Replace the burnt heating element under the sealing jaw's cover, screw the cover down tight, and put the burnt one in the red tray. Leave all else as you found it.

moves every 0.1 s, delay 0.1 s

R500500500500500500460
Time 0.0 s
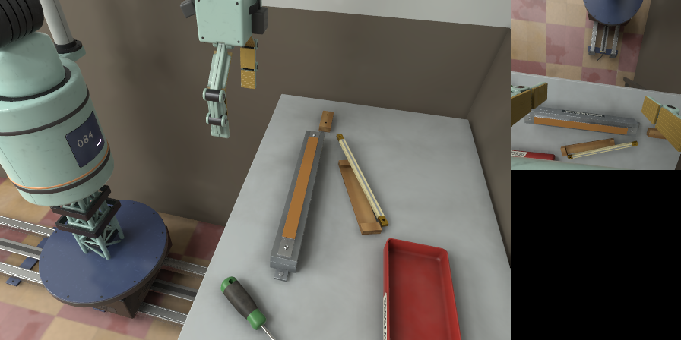C543 R491600406500600500526500597176e424421430

R502500496498497499460
R505501490495492497460
R509502480490485496460
R512503471486478495460
R516504466485474496460
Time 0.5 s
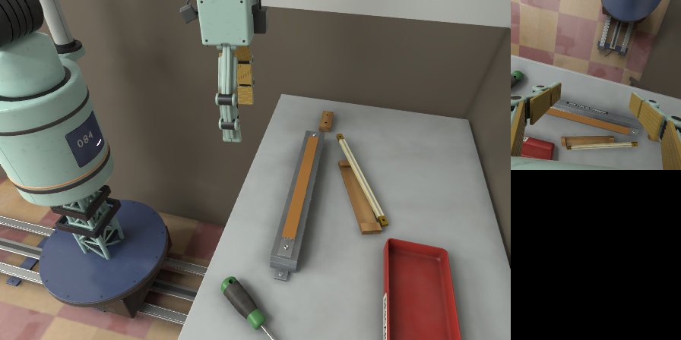C543 R494601400505600491511508599129e424421431

R516504464485473498460
R517504463485473500466
R516503464485472501500
R515504464485472503500
R514504465485472504500
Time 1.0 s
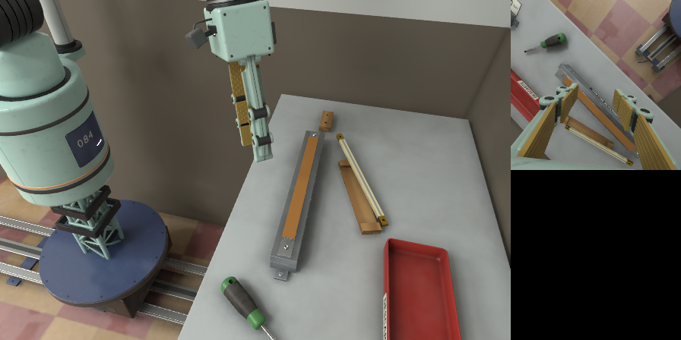C543 R502603380515595472458532585074e429424427

R514504465485472506500
R512504466485473507500
R511505468485473507500
R509506469486473507500
R507507470486473507500
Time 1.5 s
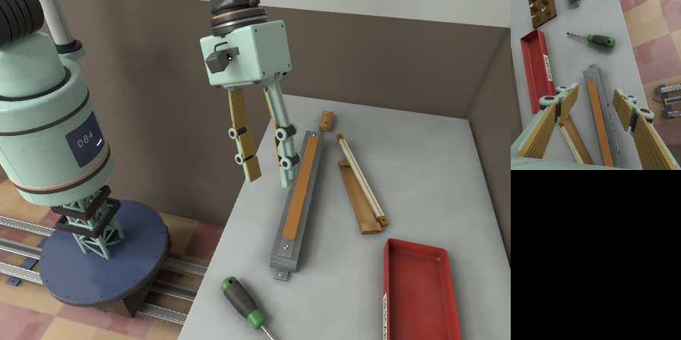C543 R508607364521589460420540546074e435429421

R506507471486473507500
R504508474486473508500
R502509476486474508500
R500509477485475508500
R498510480483476508500
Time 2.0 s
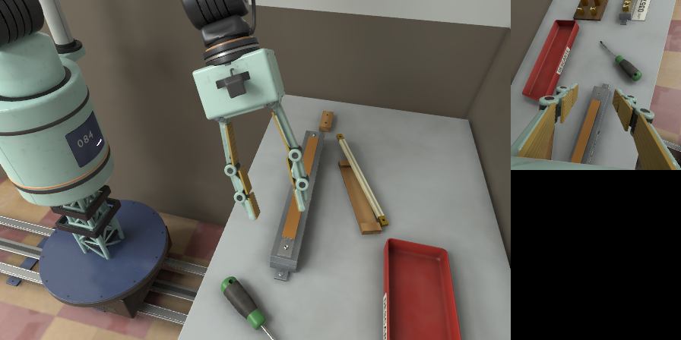C543 R510611351529583453406533499074e439433415

R496511481481477507500
R493513481478479505500
R490516480476481503500
R489518483476486500500
R486519484478491497500
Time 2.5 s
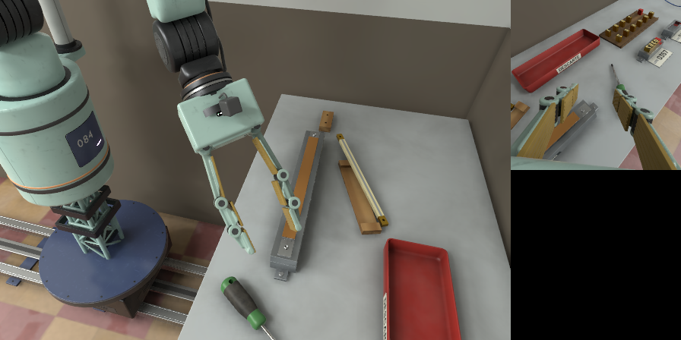C543 R507617341542567439412514455074e448443405

R484518487480495495500
R483517489482498495500
R484516490483500495500
R483516491484501495500
R483516492484501495500
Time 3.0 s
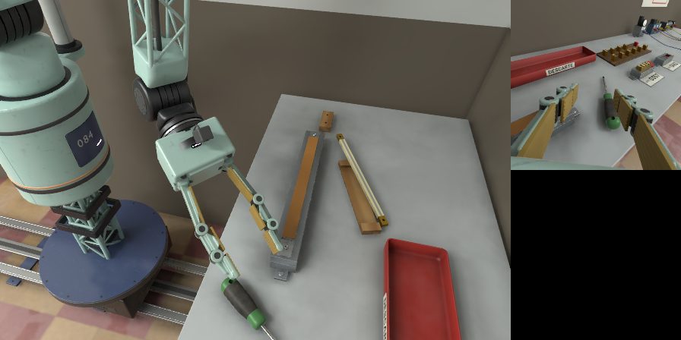C543 R498627335552542425417505445074e471475388

R484514493485501495500
R486511494488501496500
R490508496491501497500
R495504499494501498500
hold
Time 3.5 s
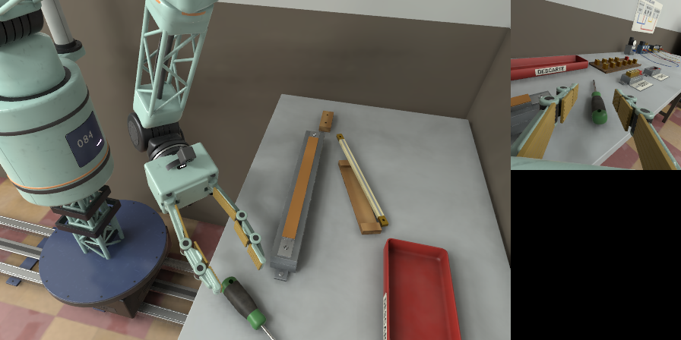C543 R492632333553527420417500445074e481496380

R499500499
hold
hold
R501504498498501499500
R502509495495501497500
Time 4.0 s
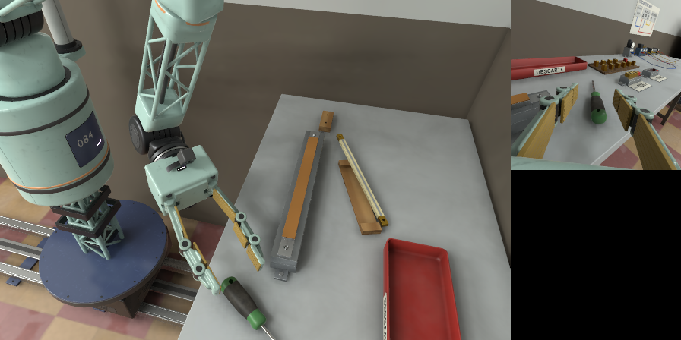C543 R492632332553525419416500445074e483500380

R504516493492501495500
R504518492491501494500
R504519493492500495500
R503517493493500496500
R502512495
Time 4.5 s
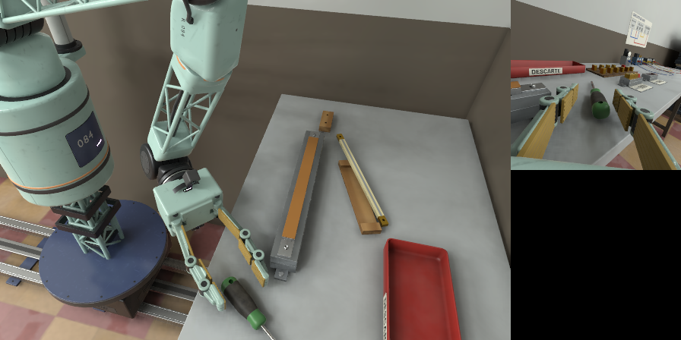C543 R494641328553510416416500446074e490524376

R502508498
R500503499
R500502500
hold
hold
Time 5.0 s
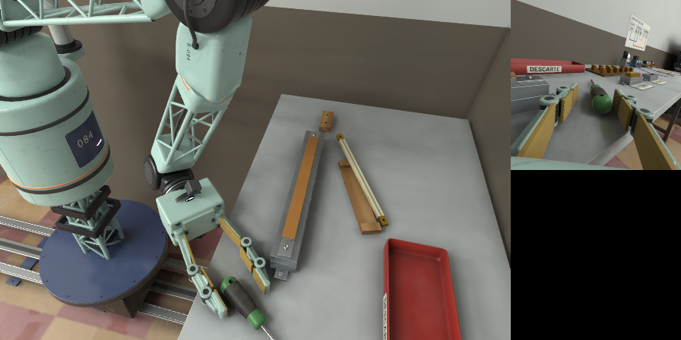C543 R495643328553508416416500446074e490528375

R500500500500500500460
R500500500500500500460
R500500500500500500460
R500500500500500500460
R500500500500500500460
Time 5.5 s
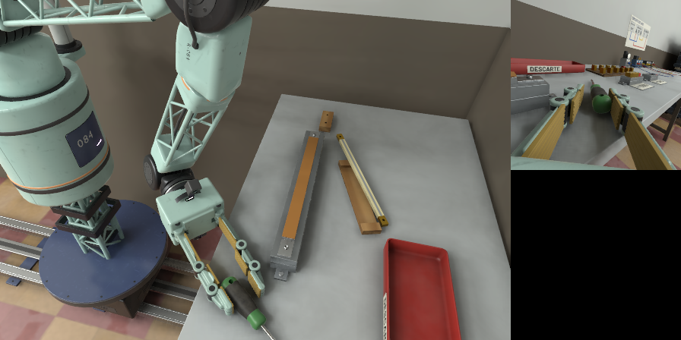C543 R495643328553508416416500446044e490528375

R500500500500500500464
hold
hold
R500493500
R500485500
R500472500501500500500
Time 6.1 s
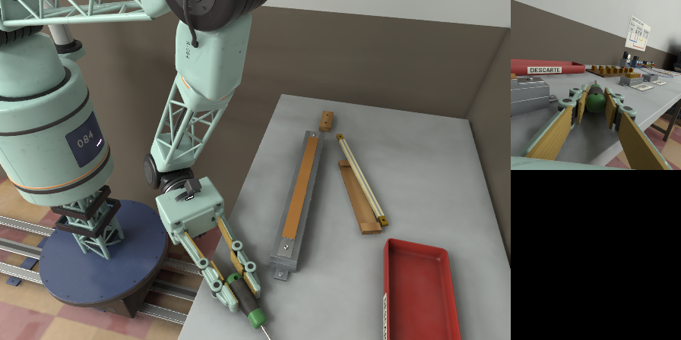C543 R495641328553508416416500446033e490527375

R500463500502500499500
R501462501507501496500
R502465503512502493500
R503469504516503491500
R503473505519503489500
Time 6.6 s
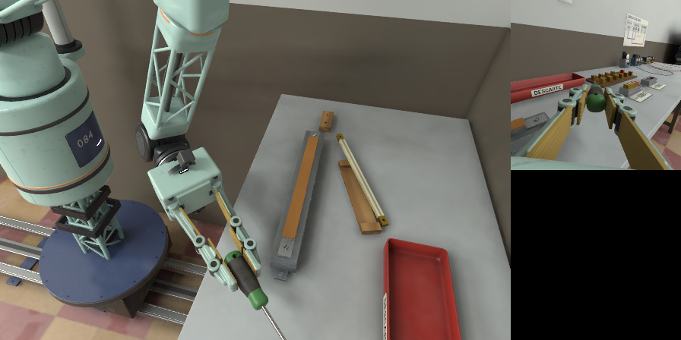C543 R495624329553515416415512448033e483503379

R504476505522504488500
R504478504523504488500
R505478504523506488500
R505478504524507487500
R505478505524509487500
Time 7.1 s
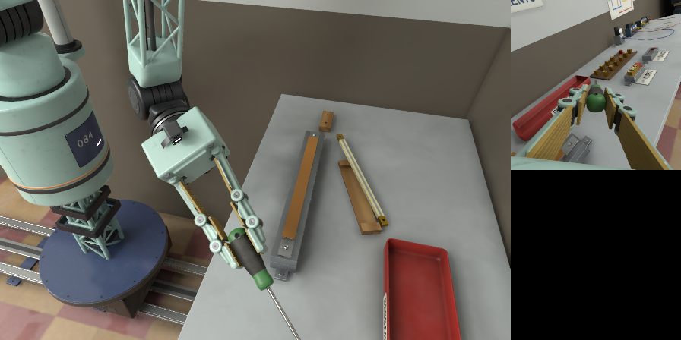C543 R498611331551536422419551471033e463463392

R506477505525511486500
R508476505527514484500
R508476505529517482500
R509476505532522479500
R511475505535527477500
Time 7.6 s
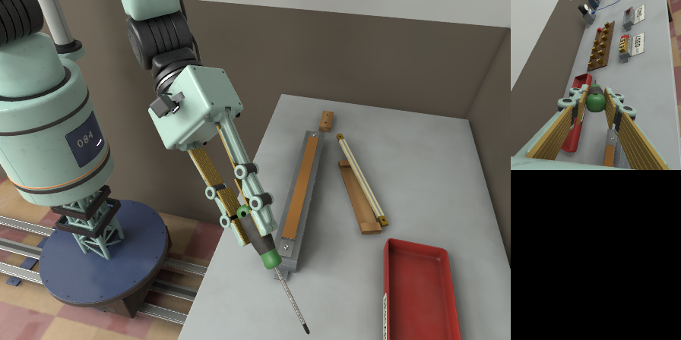C543 R501601333545555430435574517033e444441404

R511477505535533475500
R511481506533536474500
R510486507529539473500
R508490508527541473500
R506491510524542473500
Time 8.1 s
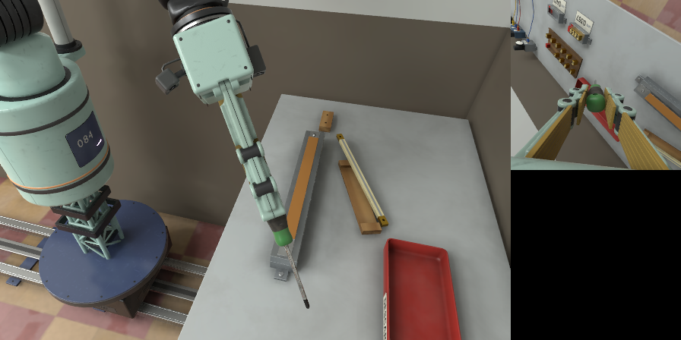C543 R506591336534575443505559581033e426426414

R505493510522543474500
R505494511521544474500
R505495512521545475500
R504496512520546476500
R503497511519547477500
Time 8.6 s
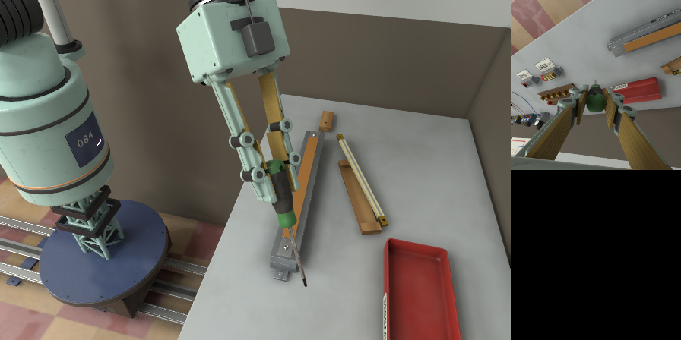C543 R509587342528582450582506556033e423424418

R503497510519548477500
R502497511519547478500
R501497510519548479500
R500498508519549480500
R501498506519549481500
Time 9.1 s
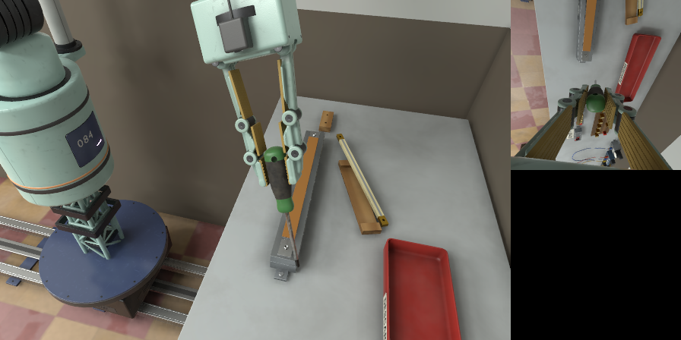C543 R510586348520589459583463459033e423423419

R501499505519549483500
R503498503519551486500
R504498500520551490500
R506498497522551495500
R507500494522549498500
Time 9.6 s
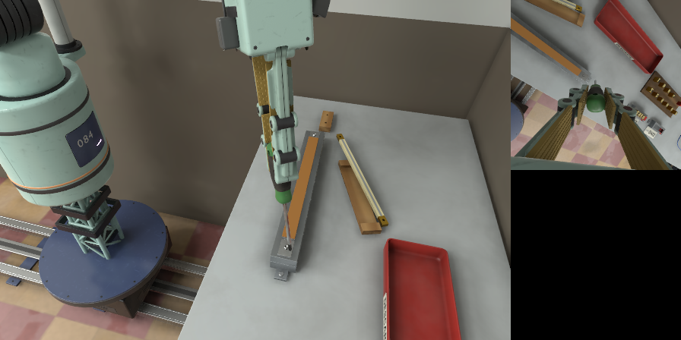C543 R512585349511596475515474405033e424425416

R507505492520542501500
R505509492516532503500
R503509494510519502500
R501508497504508501500
R499504499
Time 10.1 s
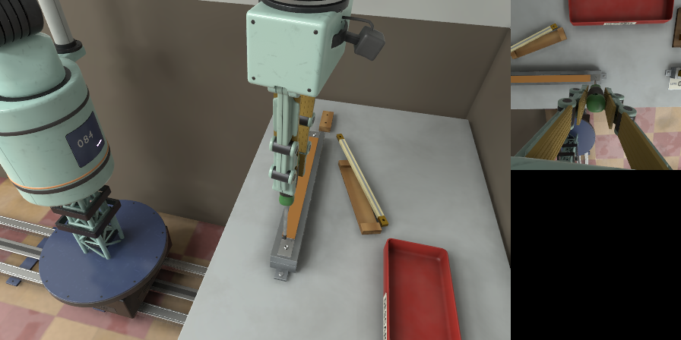C543 R515588346500600501458501409033e435436401

hold
hold
hold
R502504500
R503508499
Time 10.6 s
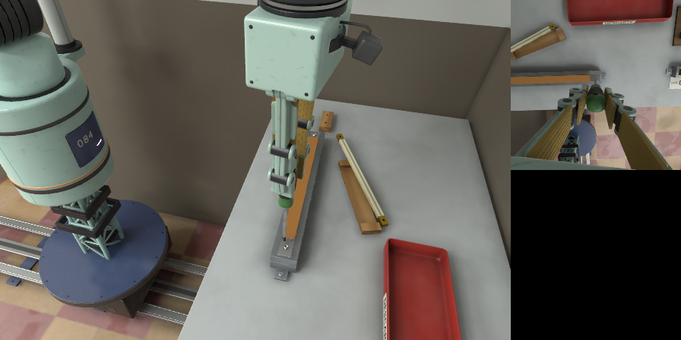C543 R514588346500600500458500409033e434436401

R503511499
R502511499500499500500
R501509500500494500500
R500506500500487500500
R500503500500477500500
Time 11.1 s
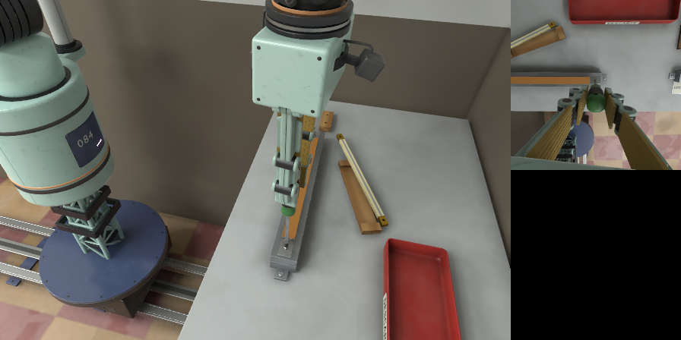C543 R516593346500600500464500407033e437438399

R500503500500468500500
R500503500500464500500
R500503500500463500500
R500503500500464500500
R501503500500464500500
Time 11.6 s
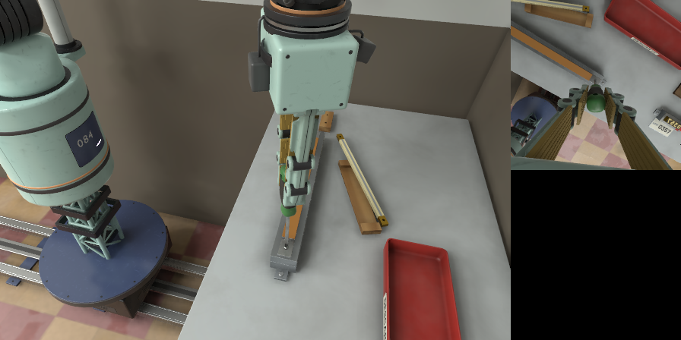C543 R516593346501600500521500402033e437438399

R501504500500463500500
R500504500500464500500
R500504500500464500500
R500504500500465500500
R500504501500470500500
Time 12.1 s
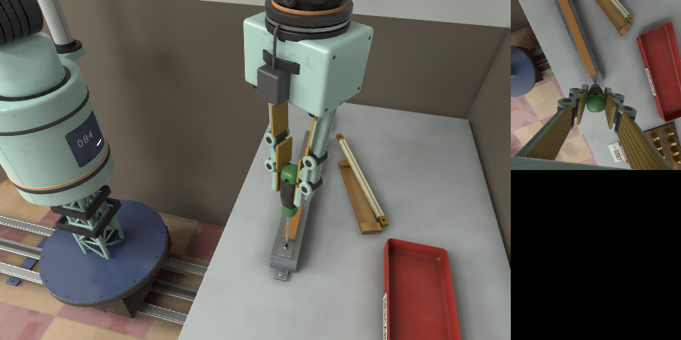C543 R516593346501600500576500435033e437438399

R500504501500478501500
R500504500500488500500
R500504500500495500500
hold
hold
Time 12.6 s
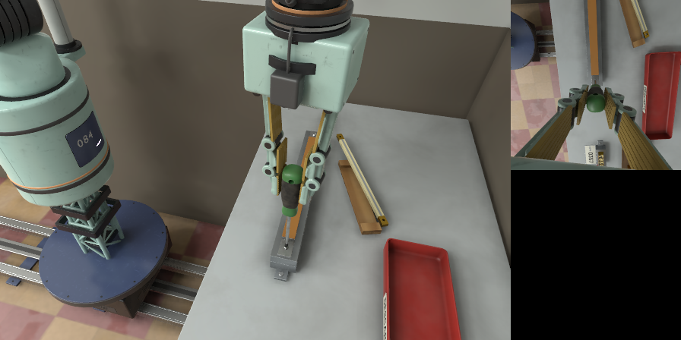C543 R516593346500600500591500458033e437438399

R500504500500496500500
R500503500500489500500
R501503500500477500500
R501503500500466500500
R501503501500460500500
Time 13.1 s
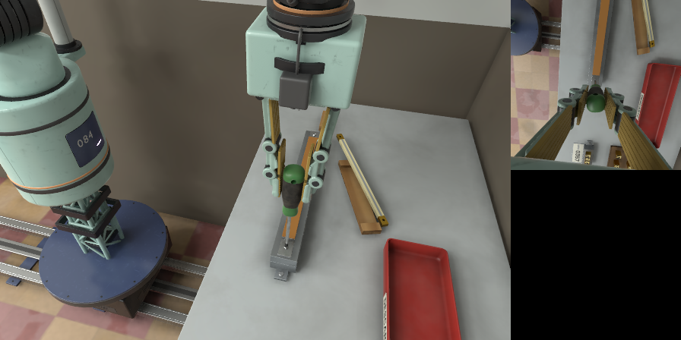C543 R516593346500600500598500479033e438438399

R500503501500459500500
R500503501500459499500
R499503501500458500500
R499503501500458500500
R500503501500459500500
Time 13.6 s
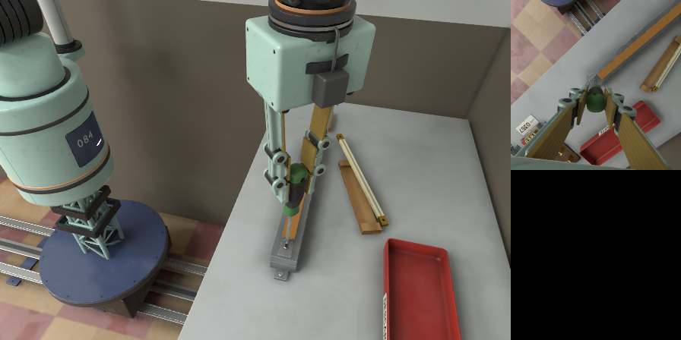C543 R516593346500600500586500551033e438438399

R500503500500459500500
R500503500500458500500
R499503501500458500500
R499503501500459500500
R499503500500459500500
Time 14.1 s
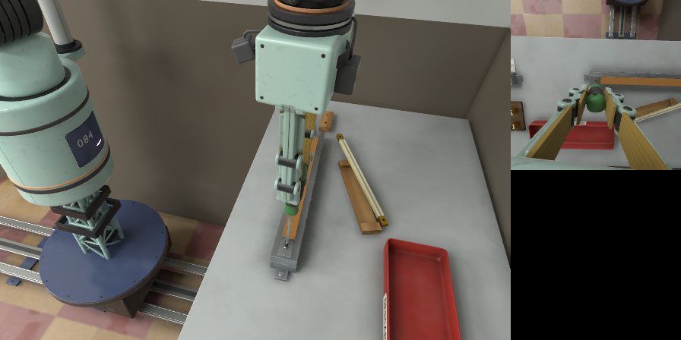C543 R516593347500600500529500596033e438438400

R499503500500458500500
R499503500500458500500
R499503500500459500500
R499503500500459500500
R499503499500459501500
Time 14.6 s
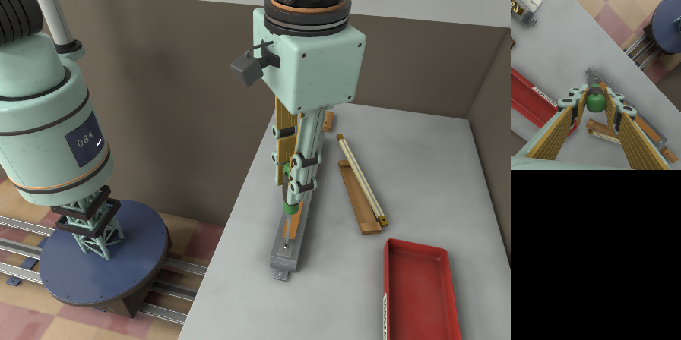C543 R516593347501600500457500590033e437438400

R499503499500459501500
R499503499500458501500
R499503499500458500500
R499503500499458500500
R500503499499459500500
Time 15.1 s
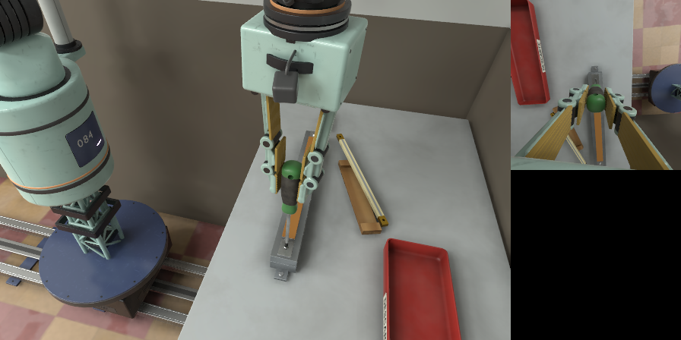C543 R515593347500600501407500537033e437438399

R500503499499459500500
R500503498500459500500
R500503499500458500500
R500503499499458500500
R500503500499460500500
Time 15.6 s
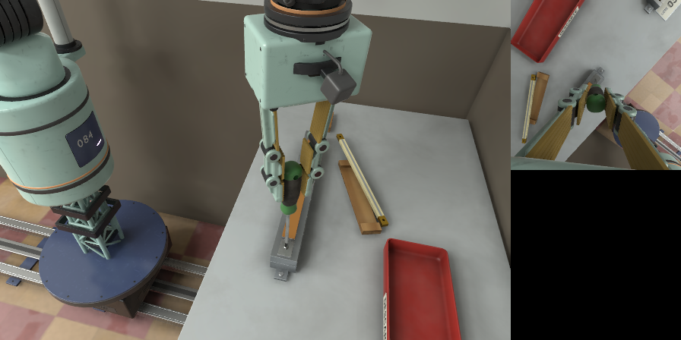C543 R515593346500600501406500465033e437438399

R500503500499467499500
R500503499500476499500
R500503499500486500500
hold
hold
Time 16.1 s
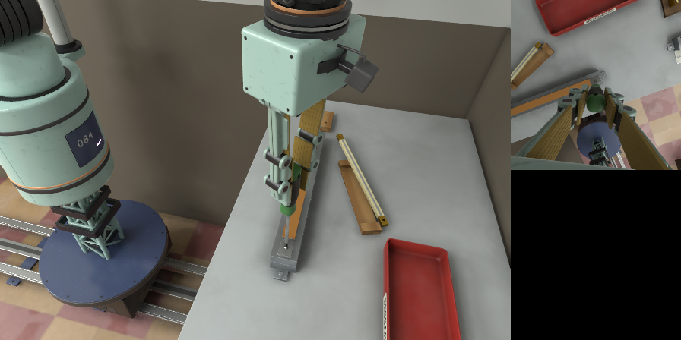C543 R515593346500600500431500428033e437438399

hold
R500501500500507500500
R500498500500515500500
R500498500500527500500
R500498501500537499500
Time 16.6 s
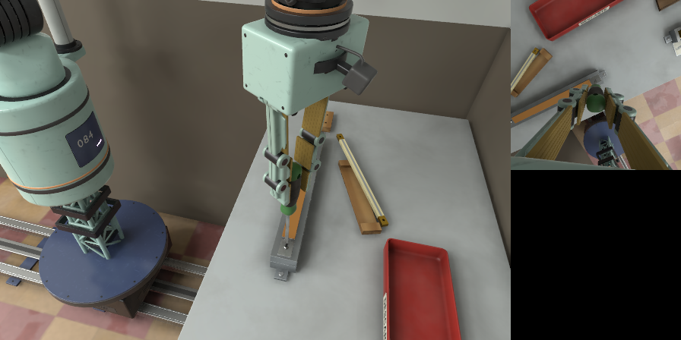C543 R515592346500600500421500438033e437438399

R500499501500541500500
R500499501500542500500
R500500501500542500500
R500500501500542500500
R501500501500542500500
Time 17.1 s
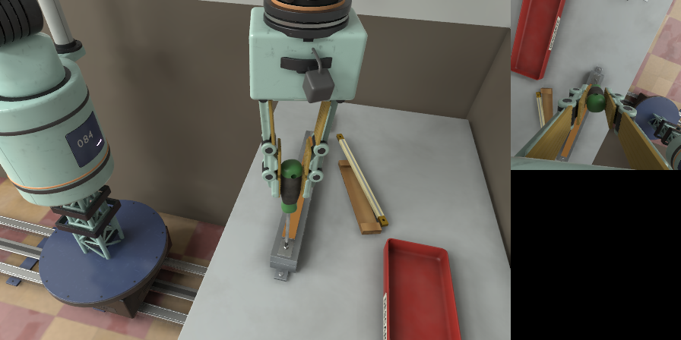C543 R515592347500600500400500508033e437437400

R501500500500543500500
R501500500500543500500
R500499500500543500500
R500500500500542500500
R501500500500542500500
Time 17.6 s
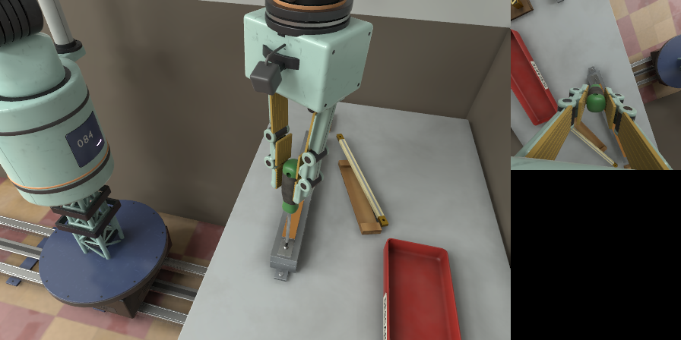C543 R516592347500600500435500576033e437437400

R501500500500542500500
R501499500500543500500
R500500500500542500500
R501500500500542500500
R501500500500542500500
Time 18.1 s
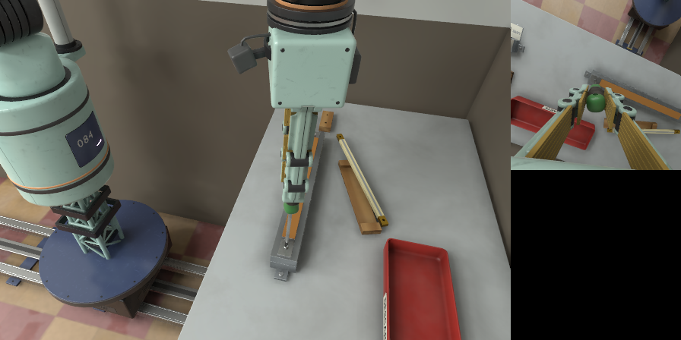C543 R516592347500600500506500600033e437438400

R501500500500543500500
R500500499500543500500
R500500499500543499500
R500499499500542499500
R500499500500542500500
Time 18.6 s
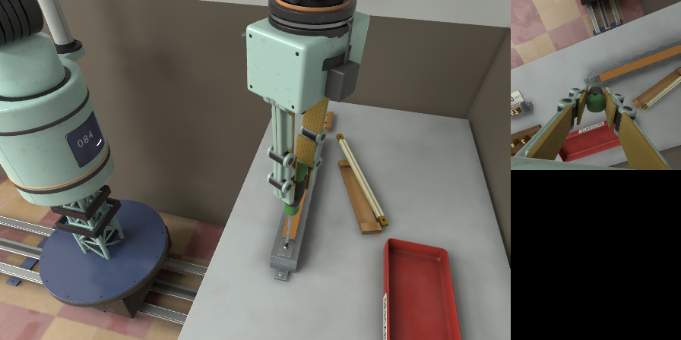C543 R516592346500600500574500567033e437438400

R500500499500543500500
R500501499500543500500
R499500499500542500500
R500499500500542500500
R500499500500543500500
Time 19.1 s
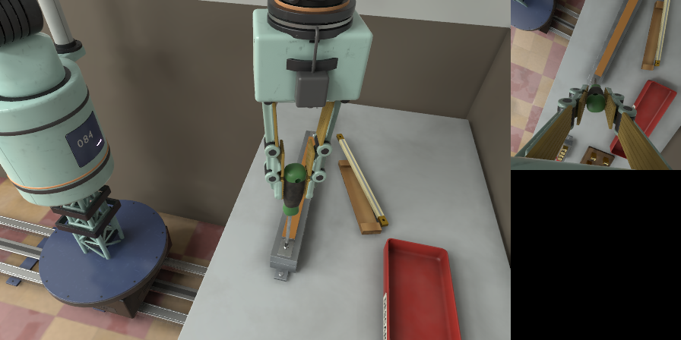C543 R516592346500600500600500497033e437438399

R500500500500543500500
R499500499500542500500
R499500499500541500500
R499499500500534500500
R500500500500523500500
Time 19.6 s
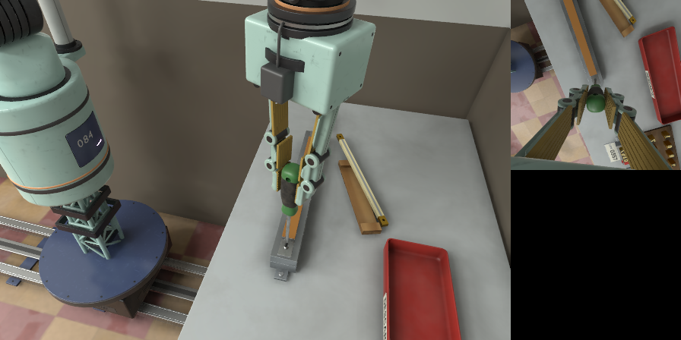C543 R516592346500600500570500429033e437438399

R500502500500508500500
R500504500500494500500
R500503500500479500500
R500502500500467500500
R501502500500460500500
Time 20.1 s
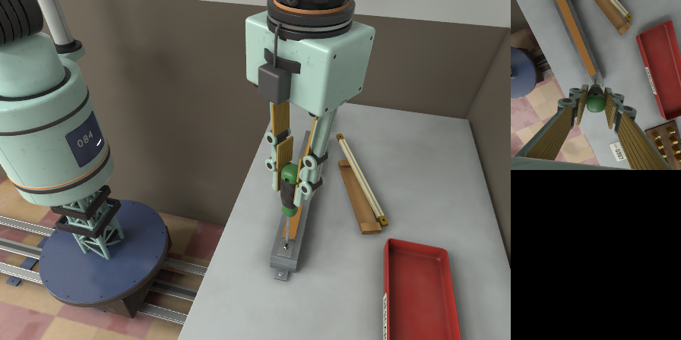C543 R516593346500600500574500433033e438438399

R501502501500459500500
R501502501500459500500
R500502501500459500500
R500502501500459500500
R500502501500459500500
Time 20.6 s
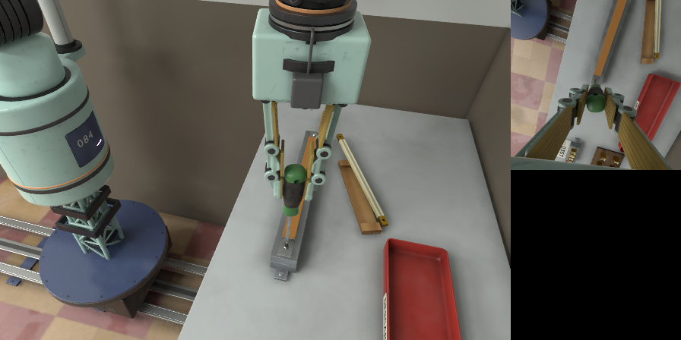C543 R516593346500600500600500500033e438438399

R500502501500459500500
R500502500500459500500
R500502500500458500500
R500502501500459500500
R500502501500459500500
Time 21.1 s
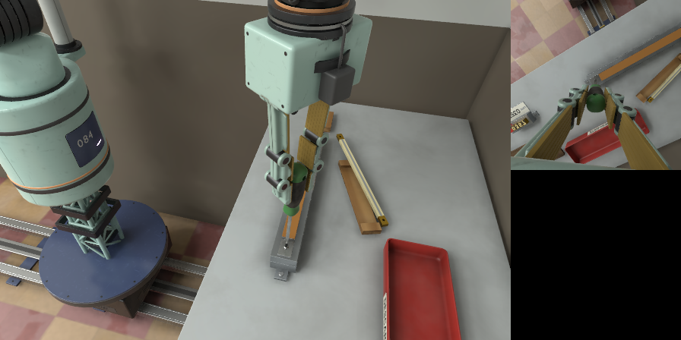C543 R516593346500600500574500567033e438438400

R499502501500459500500
R500502500500459500500
R500502500500459500500
R500502500500459500500
R499502500500459500500
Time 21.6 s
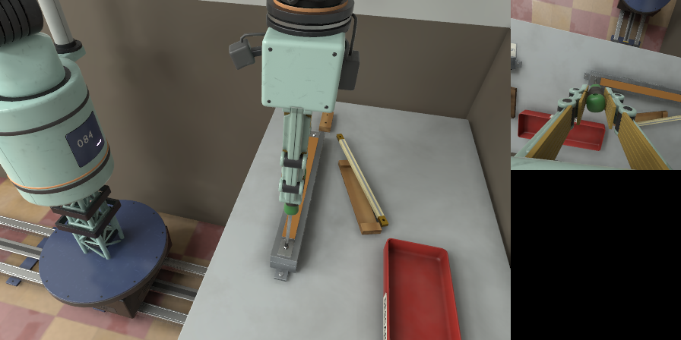C543 R516593347500600500511500599033e437438400

R499502500500458500500
R499502500500458500500
R500502500500459501500
R500502500500459501500
R500502500500459501500
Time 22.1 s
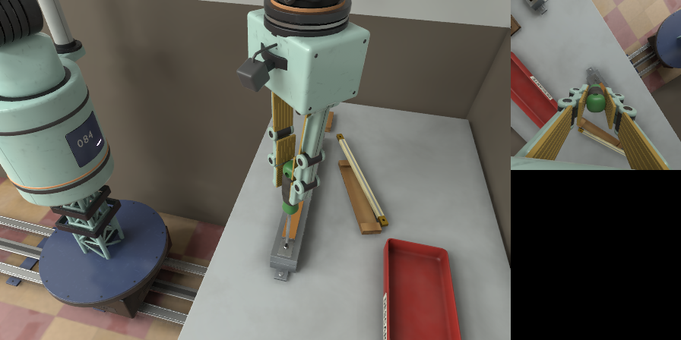C543 R516593347500600500442500581033e437438400

R499502500500459500500
R499502500500459500500
R499502499500459500500
R500502499500459500500
R500502499500459500500
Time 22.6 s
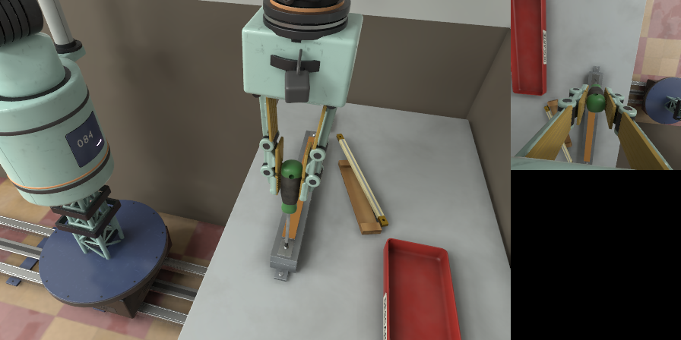C543 R515593347500600500401500515033e437438400

R500502499500459500500
R500502499499458500500
R500502499499459500500
R501502499499460500500
R501502499500467500500
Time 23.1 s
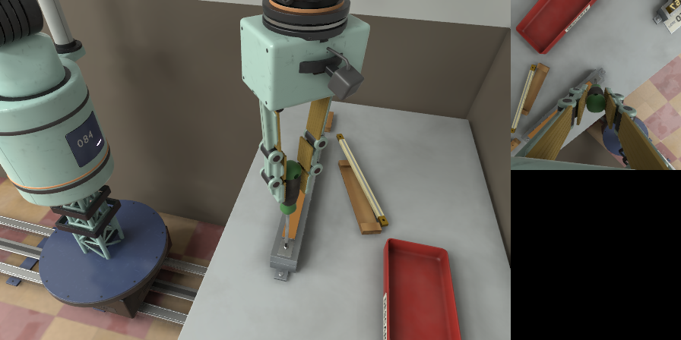C543 R515593346500600500413500451033e437438399

R501502499500475500500
R500502500500486500500
hold
hold
hold
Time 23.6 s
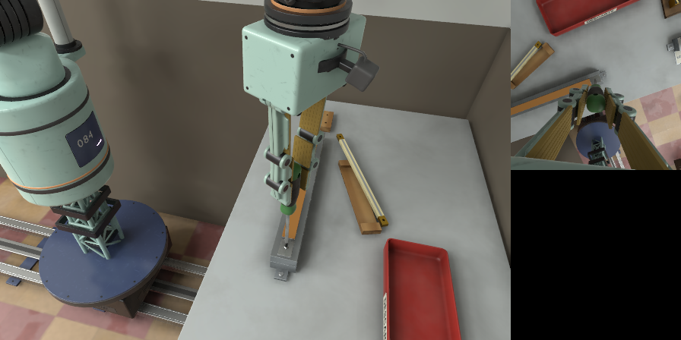C543 R515593346500600500431500428033e437438399

R500500500500506500500
R500498500500515500500
R500498500500527500500
R500498501500536500500
R500499501500541500500
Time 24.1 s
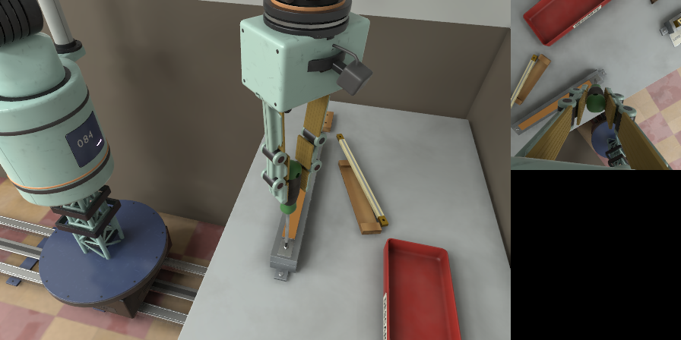C543 R515592346500600500410500456033e437437400

R500500501500542500500
R501500500500543500500
R501500501500543500500
R501499501500542500500
R500500501500542500500
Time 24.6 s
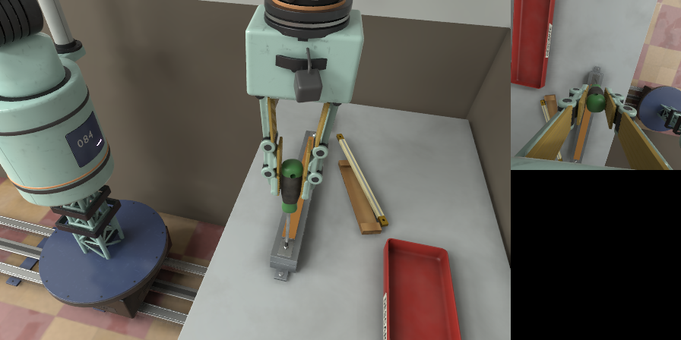C543 R516592347500600500403500524033e437437400

R500500500500542500500
R501500500500543500500
R501499500500543500500
R501500500500543500500
R500500500500542500500
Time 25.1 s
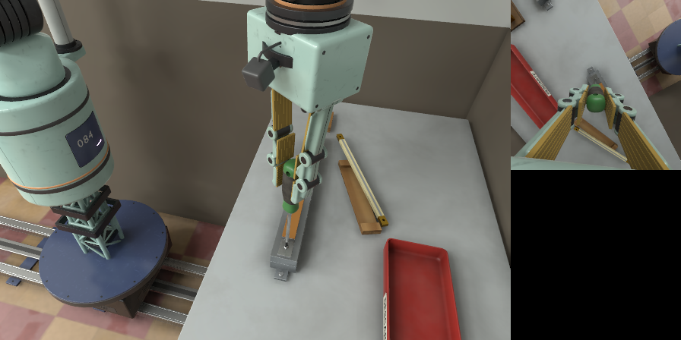C543 R516592347500600500447500585033e437437400

R501500500500542500500
R501500500500542500500
R501500500500542500500
R500500500500543500500
R500499499500543500500
